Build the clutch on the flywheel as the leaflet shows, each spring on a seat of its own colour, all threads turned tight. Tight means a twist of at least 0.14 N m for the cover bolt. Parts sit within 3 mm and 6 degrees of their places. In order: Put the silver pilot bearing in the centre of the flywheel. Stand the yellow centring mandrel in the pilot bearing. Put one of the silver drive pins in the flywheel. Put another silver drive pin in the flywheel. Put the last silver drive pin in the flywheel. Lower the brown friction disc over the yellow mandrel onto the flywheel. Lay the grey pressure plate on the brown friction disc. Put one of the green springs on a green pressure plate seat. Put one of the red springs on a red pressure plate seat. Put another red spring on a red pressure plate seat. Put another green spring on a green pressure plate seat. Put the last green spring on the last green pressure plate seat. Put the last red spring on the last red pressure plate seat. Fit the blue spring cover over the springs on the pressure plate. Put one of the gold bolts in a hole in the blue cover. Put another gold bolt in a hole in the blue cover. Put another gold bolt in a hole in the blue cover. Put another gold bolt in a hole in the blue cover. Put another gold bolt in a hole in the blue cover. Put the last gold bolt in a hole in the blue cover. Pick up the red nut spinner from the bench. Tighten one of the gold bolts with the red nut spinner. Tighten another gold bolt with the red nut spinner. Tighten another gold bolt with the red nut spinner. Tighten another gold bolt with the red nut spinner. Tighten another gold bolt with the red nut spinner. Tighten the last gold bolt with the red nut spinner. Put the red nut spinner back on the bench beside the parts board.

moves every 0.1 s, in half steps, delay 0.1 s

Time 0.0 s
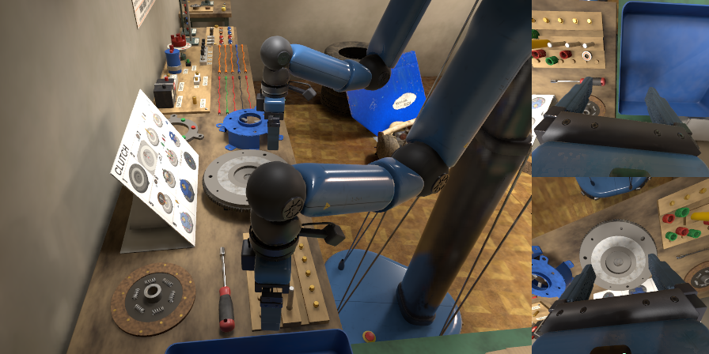C538 R506629459500600500496500400094e574594492 L504629337500600500496500400094e568592379

hold
B502498502
B508494507
B516489514
B523485521
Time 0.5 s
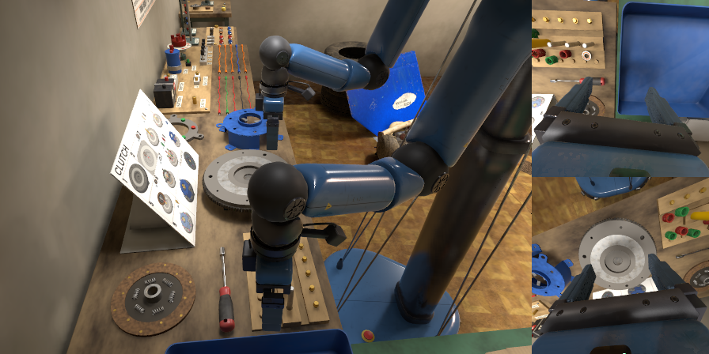C538 R504629459500600500498500400094e573594493 L504629336500600500497500400094e567592379

B528482525
B531480526
B530480526
B527482525
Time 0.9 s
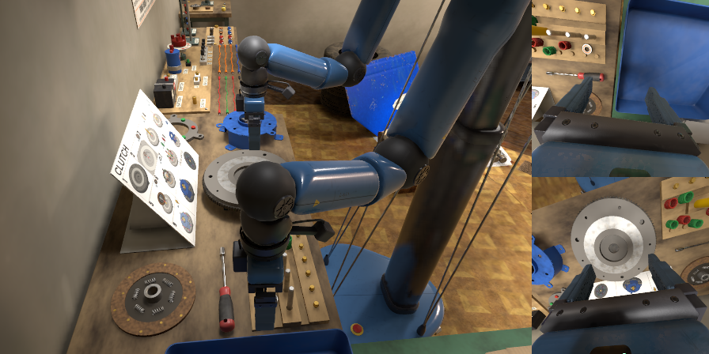C538 R491629459500600500505500400094e559594497 L499629337500600500505500400094e561592383

B522486521
B516490515
B508495508
hold
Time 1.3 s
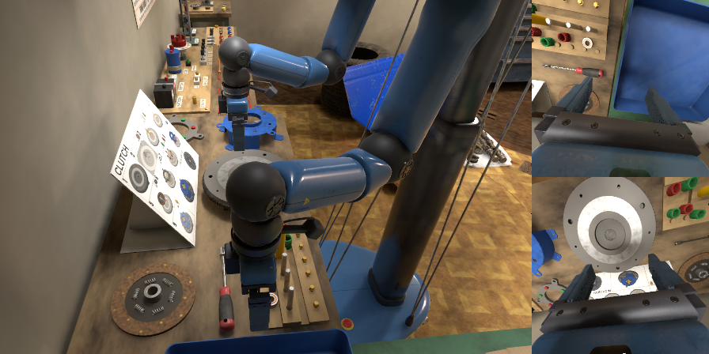C538 R481629458500600500511500401094e546594500 L497629336500600500511500401094e556592387

hold
hold
hold
hold
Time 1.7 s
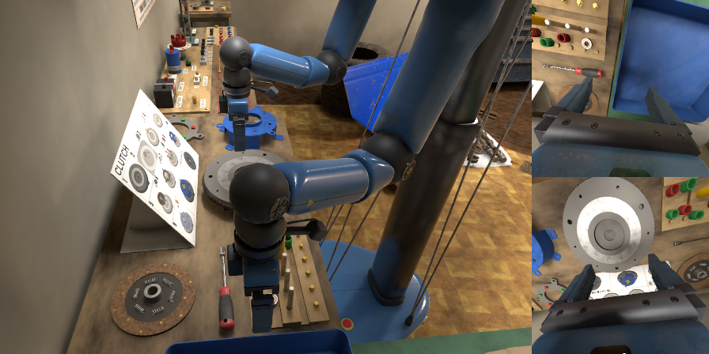C538 R482629457500600500511500401094e545594500 L498629336500600500511500401094e556592387

hold
L498500501
hold
hold
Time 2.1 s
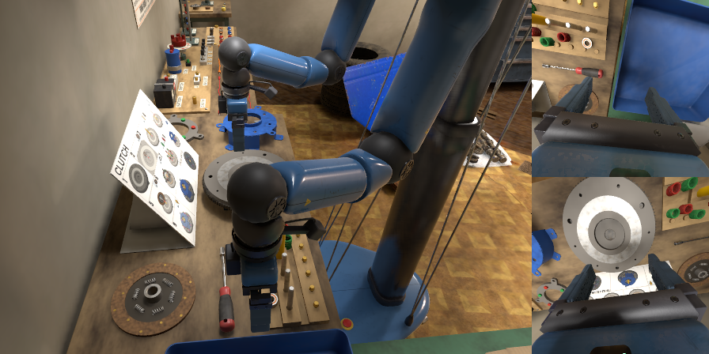C538 R482629457500600500511500401094e545594500 L498629336500600500511500401094e556592387

hold
L505516515500500500460
L507538531500500500460
L512558551500498500460
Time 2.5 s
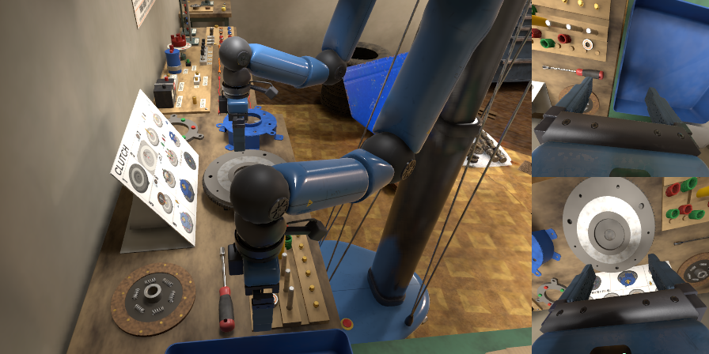C538 R482629457500600500511500401094e545594500 L499632338500600500511500401094e556593388

L517572564500498500460
L519582570500498500464
L519586570
L520588565501498502500
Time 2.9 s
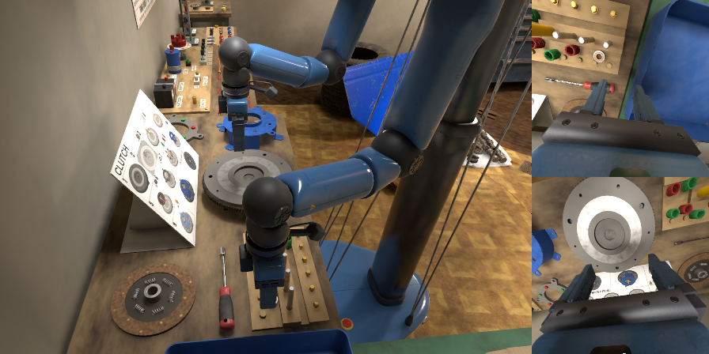C538 R482629457500600500511500401094e545594500 L501646350501600500512500401047e565597397

L518590561
L515578552
L511564541500498500500
L506548523
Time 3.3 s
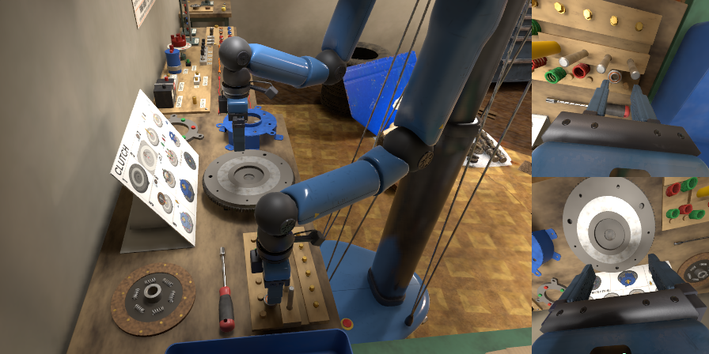C538 R482629457500600500511500401094e545594500 L505667365500600500513500401040e573599405

L503534508
L501522502
L500514500
hold
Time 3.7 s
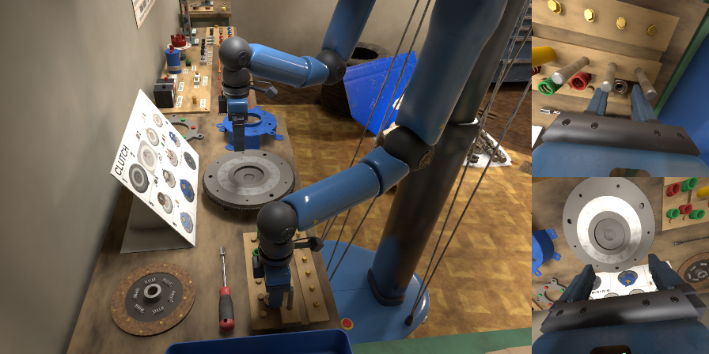C538 R482629457500600500511500401094e545594500 L506674367500600500514500401040e574599406

hold
hold
L500500500
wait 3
L498502501
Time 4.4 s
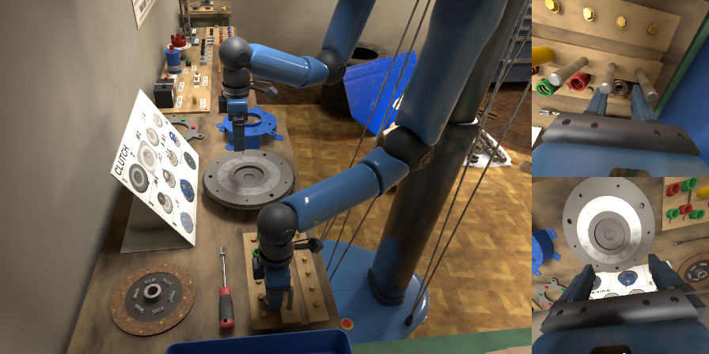C538 R482629457500600500511500401094e545594500 L506674367500600500514500401040e574599406

L496508501
L496518501
L498526501
L500518500
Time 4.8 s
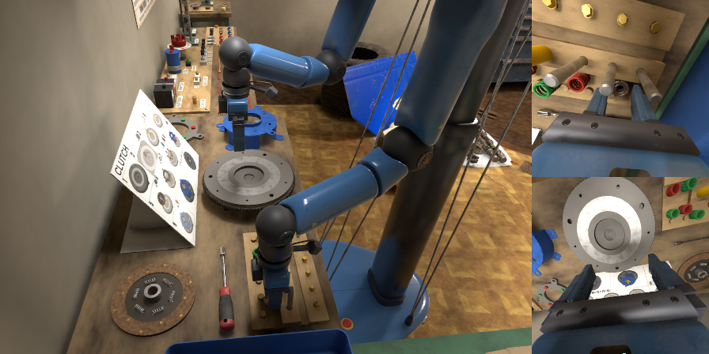C538 R482629457500600500511500401094e545594500 L505677367500600500514500401040e573599405

L502506499
hold
L502500499500500500480
L500498500
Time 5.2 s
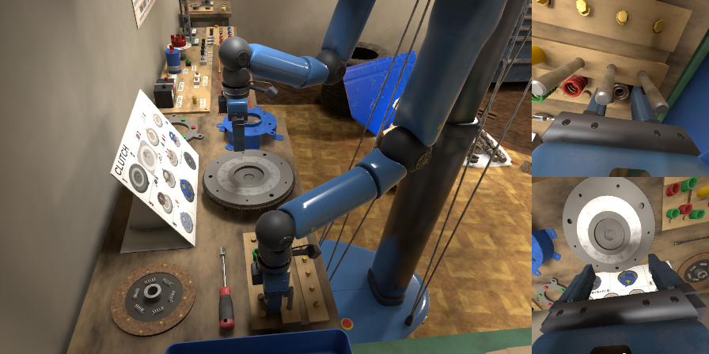C538 R482629457500600500511500401094e545594500 L505679367500600500514500401040e572599405

hold
hold
hold
hold
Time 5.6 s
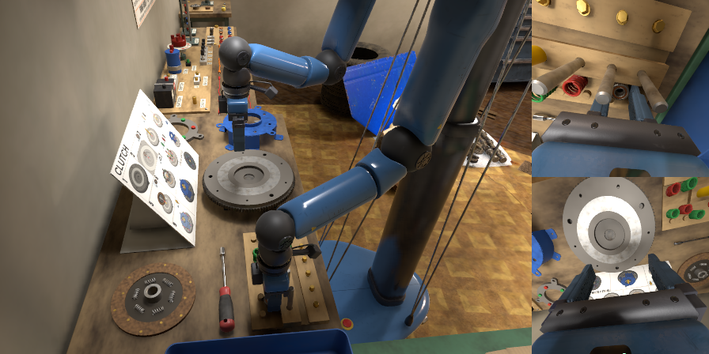C538 R482629457500600500511500401094e545594500 L505679367500600500514500401031e572599405

hold
hold
R489502523 L500486500
R477504549 L500472500
R467504578 L501466502
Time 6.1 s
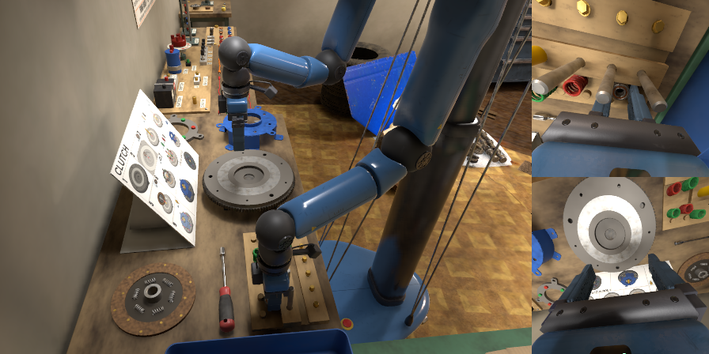C538 R481629459500600500511500401094e545594501 L505678367500600500514500401030e573599405

R462506599 L499466509
R466508612 L494468536
R476508615 L491472567
R486508618 L486474597
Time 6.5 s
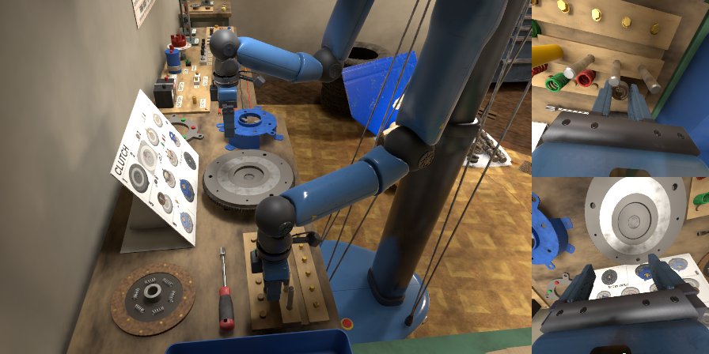C538 R473631479500600500511500401094e544595508 L505671370500600500514500401030e575600407

R495508621 L482476613
R512508619 L483480621
R527510616 L481482622
R539510613 L481484622
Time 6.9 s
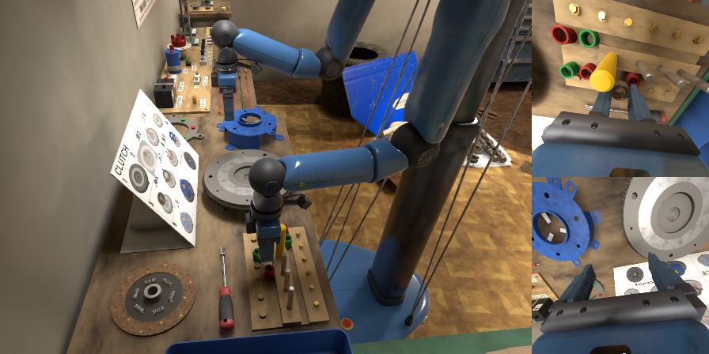C538 R472633506500600499511499401094e548597515 L501666393500600499514499401030e579600410

R544508609 L481484622
R554508602 L481484624
R559506591 L479486625
R551506569 L479492623
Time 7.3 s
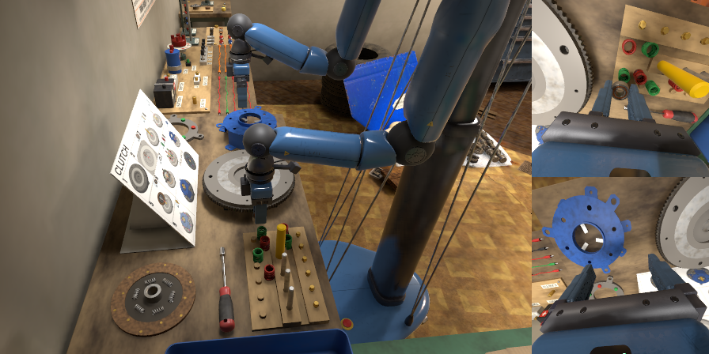C538 R482635530500600499511499401094e558599520 L497662420500600499514499401030e576600412

R536504546 L479496623
R517502524 L479500625
R505500507 L478502621
L480506603
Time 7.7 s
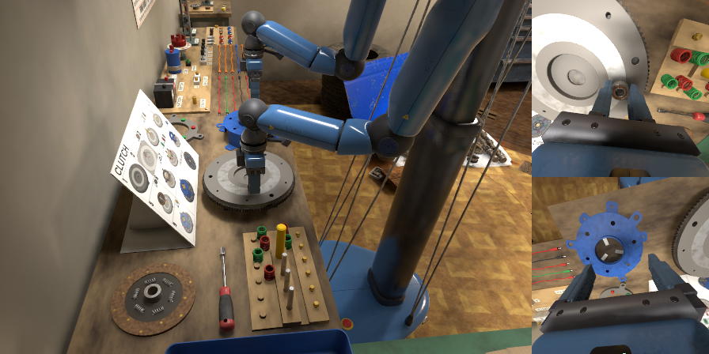C538 R490636541500600500511500401094e563600520 L492661448500600499514499401030e566598418

L485510580
L491514546
L497514516
L501508502
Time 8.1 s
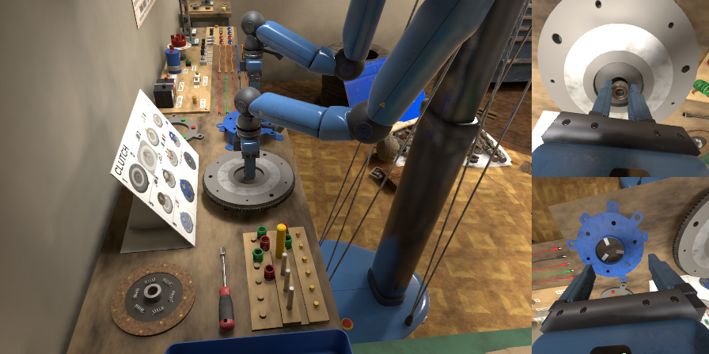C538 R489636541500600500511500401094e563600520 L489663465500600500514500401030e558595425

hold
hold
hold
hold
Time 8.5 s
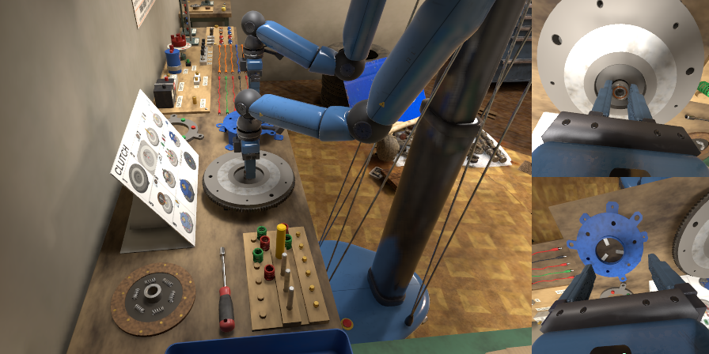C538 R490636541500600500511500401094e563600520 L489665465500600500514500401030e557595426

hold
hold
hold
L502504499
L502508499
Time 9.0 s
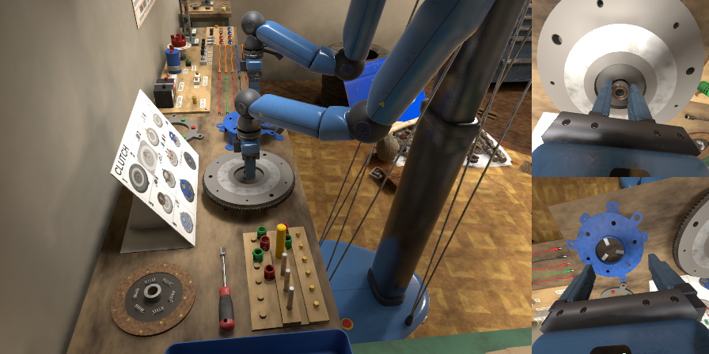C538 R490636541500600500511500401094e563600520 L489665465500600500514500401030e557595426

L500510500
L500510500
L500510500
L502512499502500499500
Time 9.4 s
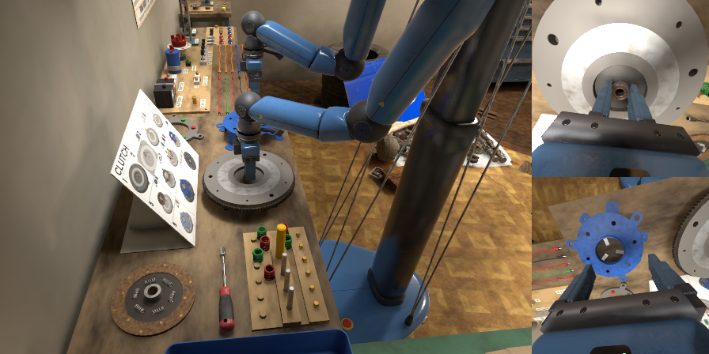C538 R490636541500600500511500401094e563600520 L489666465500600500514500401030e557595426

L502510499
L502510499
hold
hold
L502504499
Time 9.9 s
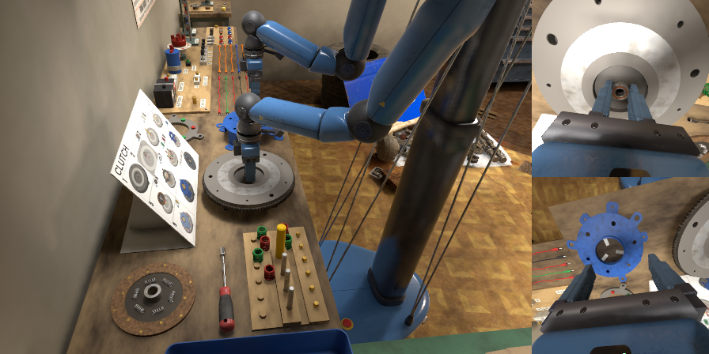C538 R490636541500600500511500401094e563600520 L489667465500600501514501401030e557595426

L502500499500500500510
L502500499500500500508
hold
hold
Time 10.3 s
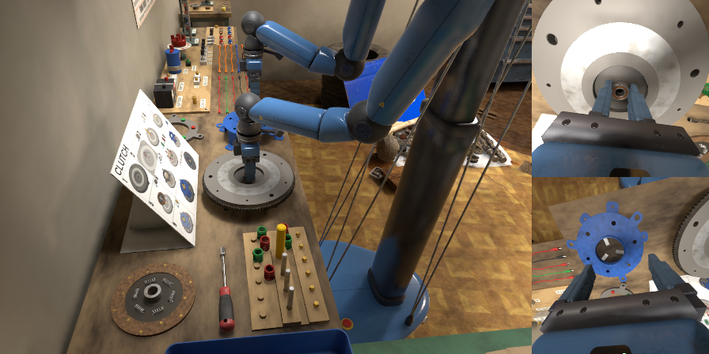C538 R489636541500600500511500401094e563600520 L489667465500600501514501401034e557595425

L500496500
L497488499498500501500
L494480500
L496486499
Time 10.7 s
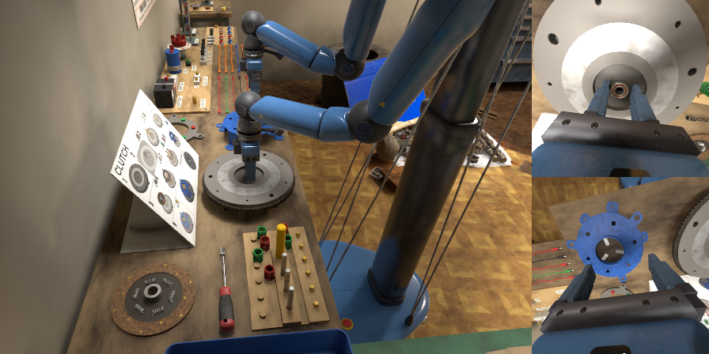C538 R490636541500600500511500401094e563600520 L489665465500600500514500401038e557595425

hold
hold
L500500500500500500475
hold
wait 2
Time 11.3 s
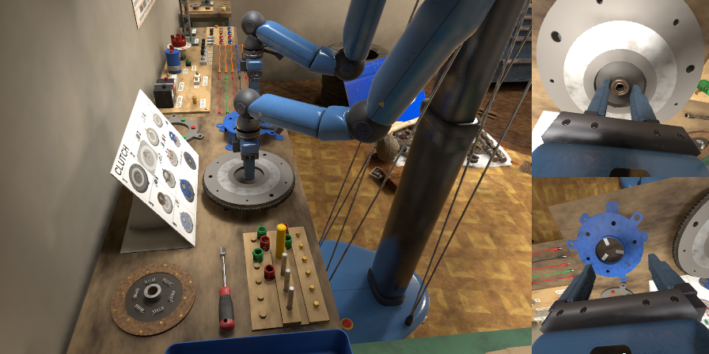C538 R490636541500600500511500401094e563600520 L488664465500600500514500401038e557595426

hold
hold
hold
L500506500
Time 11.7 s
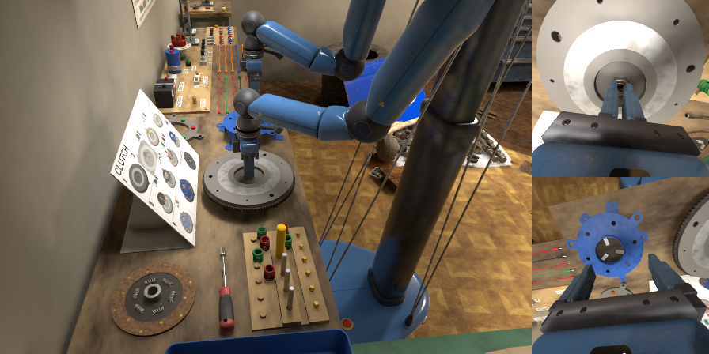C538 R490636541500600500511500401094e563600520 L488664465500600500514500401013e557595426

L500512500
L500514500
L500518500
L500524500
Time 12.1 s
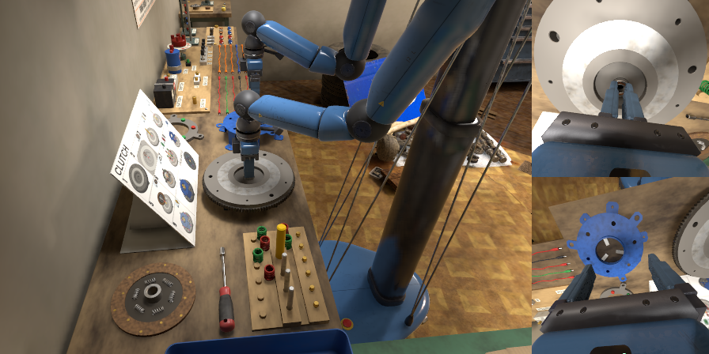C538 R490636541500600500511500401094e563600520 L488665465500600500514500401013e557595426

L502526499
L502534499
L502538499
L502540499
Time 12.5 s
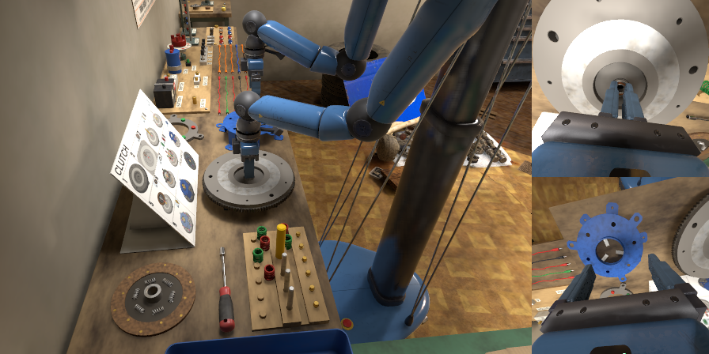C538 R490635541500600500511500401094e563599520 L488666465499600500514500401013e556594426

hold
hold
L502526499
L502512499
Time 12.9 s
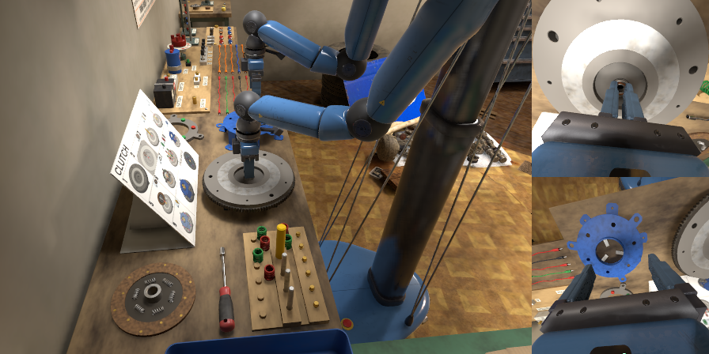C538 R491635541500600500511500401094e563600520 L488666465499600500514500401013e556594426

L502500499
L503490501
L501486502
hold
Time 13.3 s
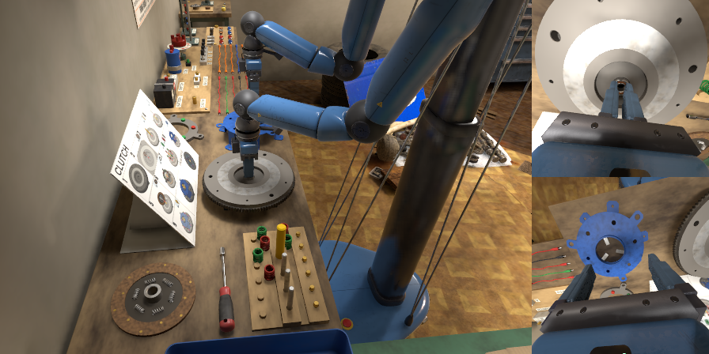C538 R489636541500600500511500401094e563600520 L488665465500600500514500401013e557595426

hold
hold
L499500498
L502496493500500500521
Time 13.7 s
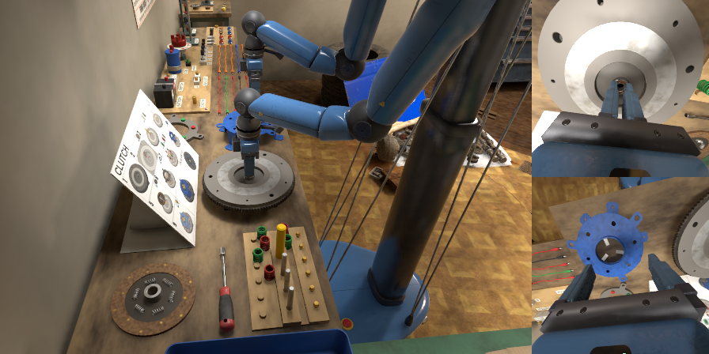C538 R490635541500600500511500401094e563600520 L488664465500600500514500401013e557595426

L510488469
L520482439
L529476411
L535472391
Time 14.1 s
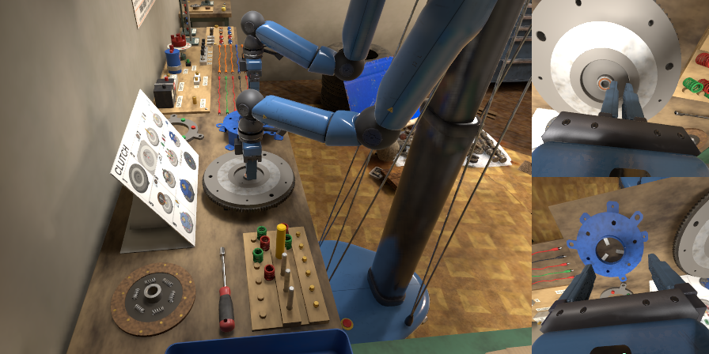C538 R489636541500600500511500401094e563600520 L491661456500600500514500401015e562597422

L538472384
L538472382
L538470382497500499500
L536470383
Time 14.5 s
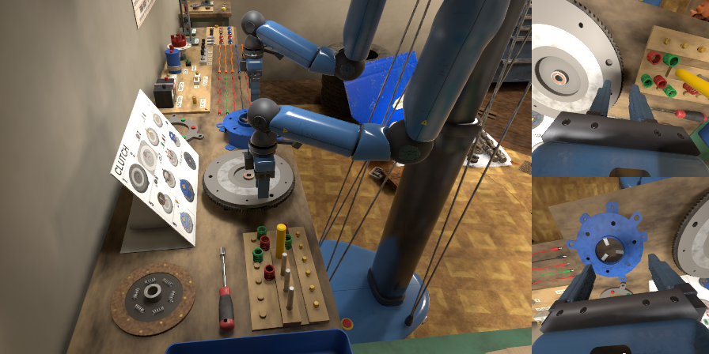C538 R490636541500600500511500401094e563600520 L500654430499600501514501401034e576600413

L536470383
L537472384
L532476401
L525484423
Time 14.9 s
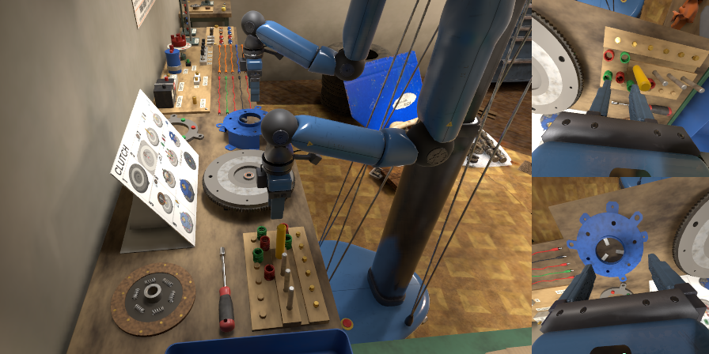C538 R490636541500600500511500401094e563600520 L508648405500600501514501401034e586600411

L513498455
L503508484
L499508498
hold
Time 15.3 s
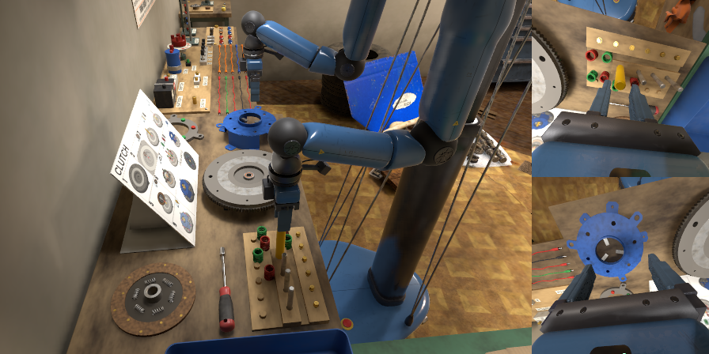C538 R490636541500600500511500401094e563600520 L510648397500600500514500401034e588600412

hold
hold
hold
L500512500
L500524500
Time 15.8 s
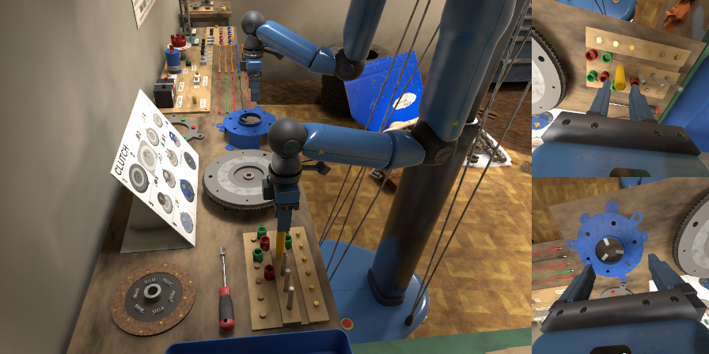C538 R490636541500600500511500401094e563600520 L510648397500600500514500401034e588600412

L500528500
L498528501
L500526500
L500522500
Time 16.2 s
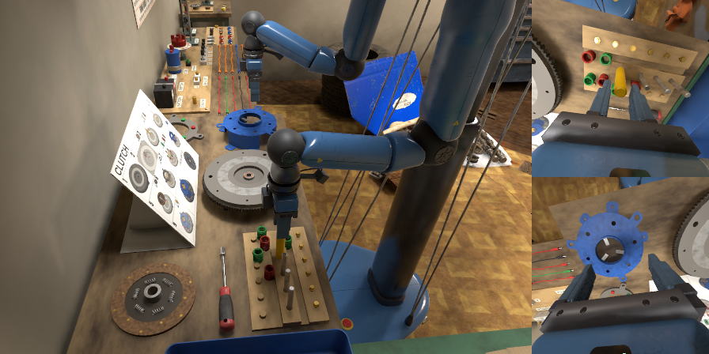C538 R490636541500600500511500401094e563600520 L510654397500600500514500401034e589600412

L500514500
L500504500
hold
L500500500500502500476
hold
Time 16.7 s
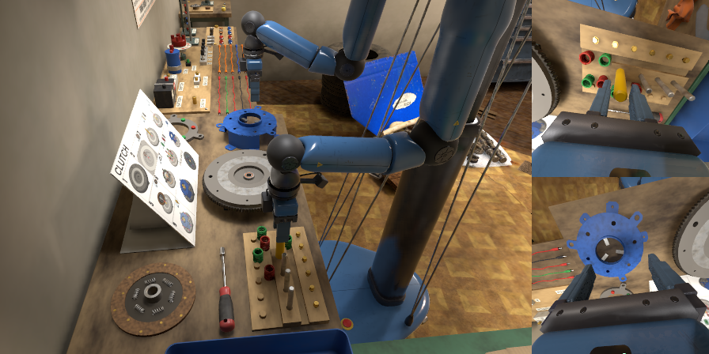C538 R490636541500600500511500401094e563600520 L510657397500600500514500401034e589600412

L500500500500500500500
hold
hold
hold
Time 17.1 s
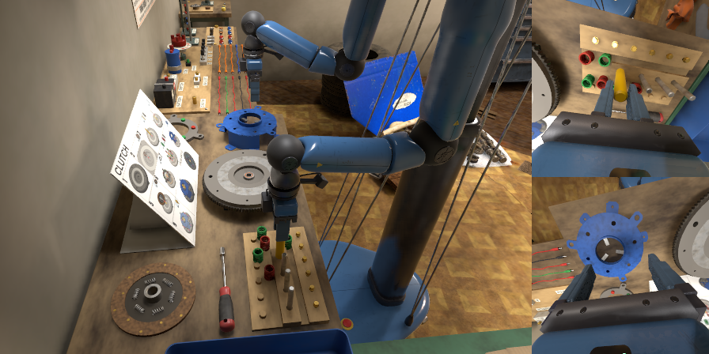C538 R490636541500600500511500401094e563600520 L510657397500600500513500401022e589600412

hold
hold
L500482500
L500464500
L500456500
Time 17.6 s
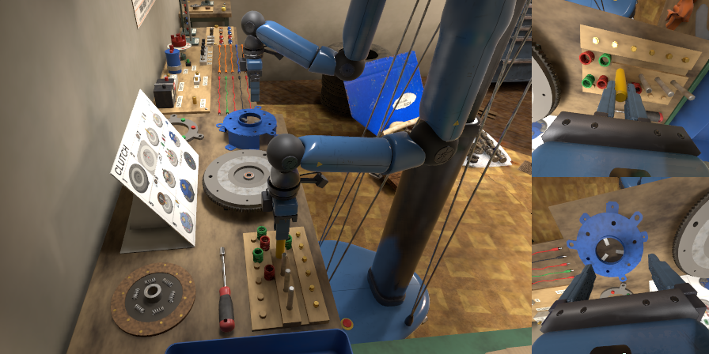C538 R490636541500600500511500401094e563600520 L510655397500600500513500401021e589600412

L498456507
L491464533
L481474564
L472476591
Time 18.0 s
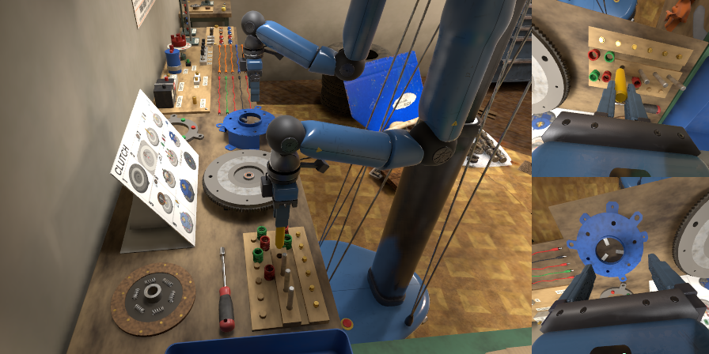C538 R490636541500600500511500401094e563600520 L509646400500600500513500401021e587600412

L464472607
L463472614
L463476616
L464486617
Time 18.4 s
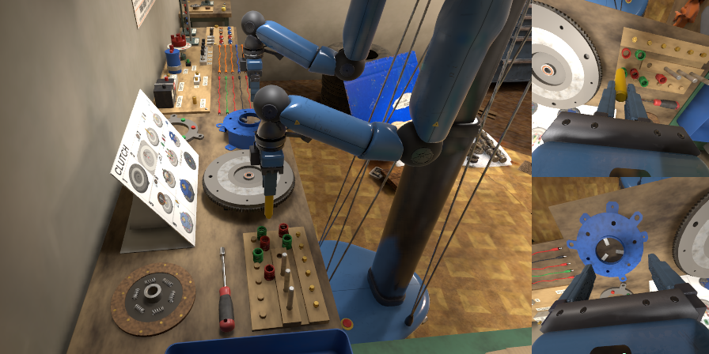C538 R490636541500600500511500401094e563600520 L502641423500600499513499401021e579600411

L463494620
L462498618
L463498616
L468498599
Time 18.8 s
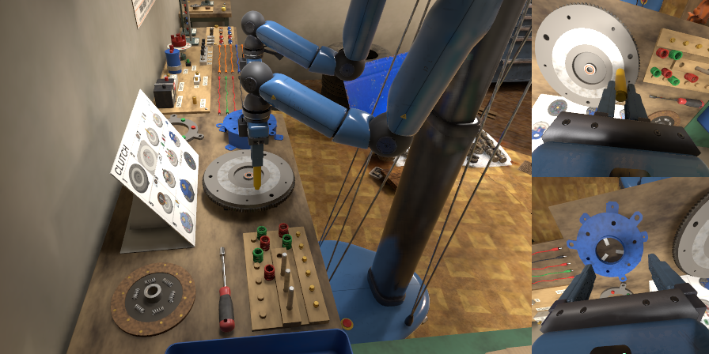C538 R490636541500600500511500401094e563600520 L495639445500600499513499401021e565598418

L474500575
L485506542
L495512515
hold
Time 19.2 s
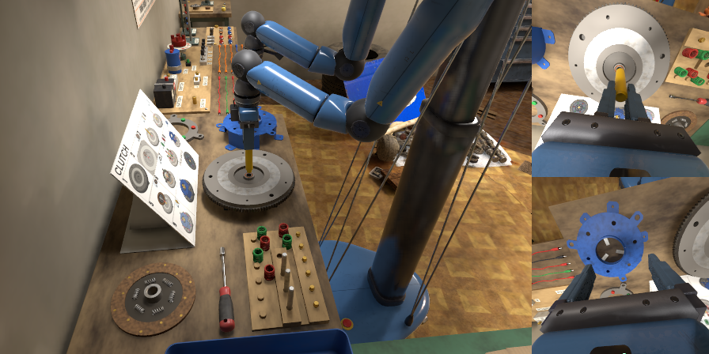C538 R489636541500600500511500401094e563600520 L488639465500600499513499401021e556595426

hold
hold
L500500500
hold
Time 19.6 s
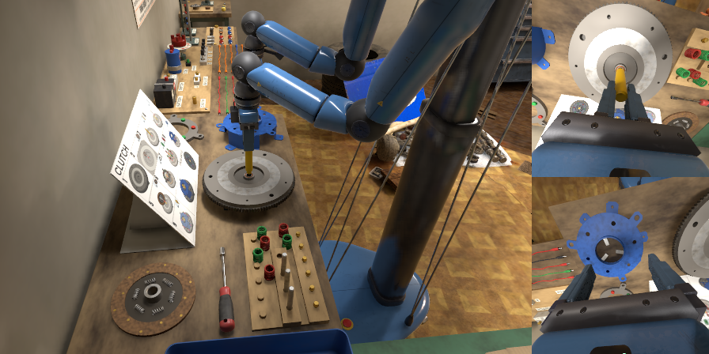C538 R490636541500600500511500401094e563600520 L488640465500600500513500401021e556595426

hold
hold
hold
L502504499
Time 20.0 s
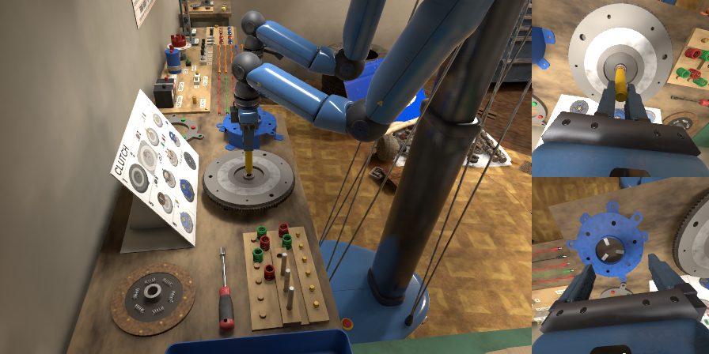C538 R490636541500600500511500401094e563600520 L488641465500600500513500401021e556595426

L502508499498500501500
L500510500
L500510500
L500510500
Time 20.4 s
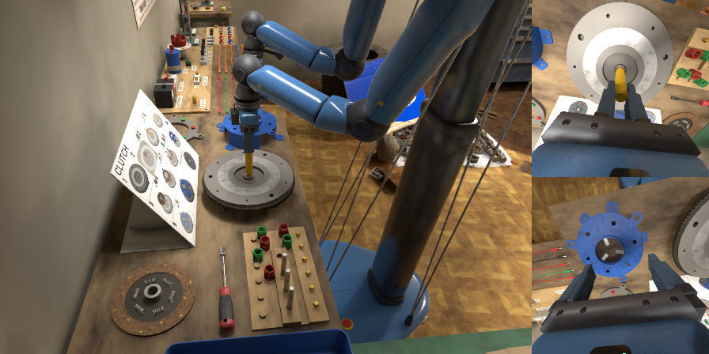C538 R490636541500600500511500401094e563600520 L488643465500600499513499401021e557595426

L500512500
L502512499
L502510499
hold
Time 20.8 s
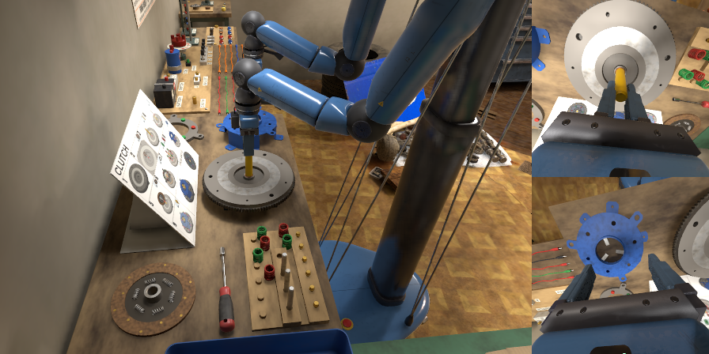C538 R490636541500600500511500401094e563600520 L488645465499600499513499401021e557595426

hold
L500502500500500500513
L500500500
hold
hold
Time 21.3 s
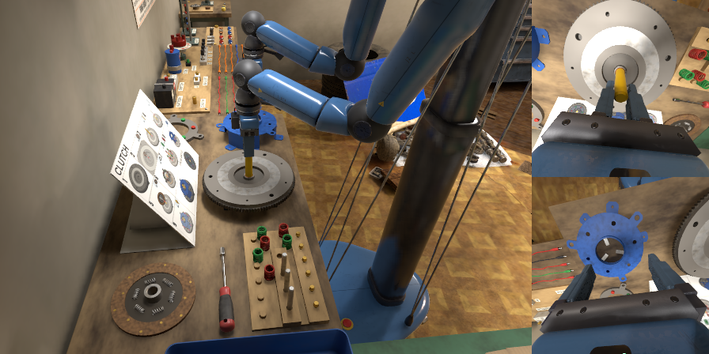C538 R490636541500600500511500401094e563600520 L488645465499600499513499401032e557595426

hold
hold
hold
hold
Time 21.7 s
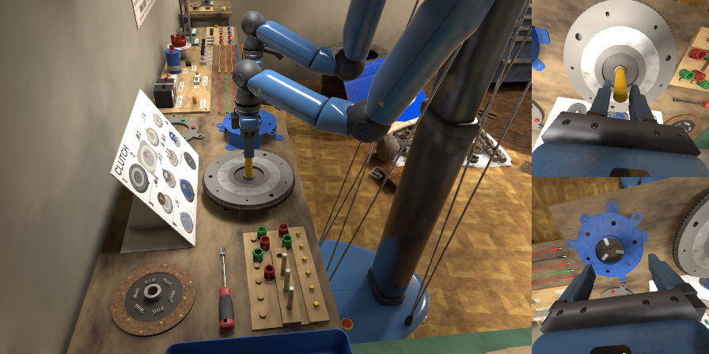C538 R490636541500600500511500401094e563600520 L488645465499600499513499401034e557595426

hold
hold
hold
L502482499
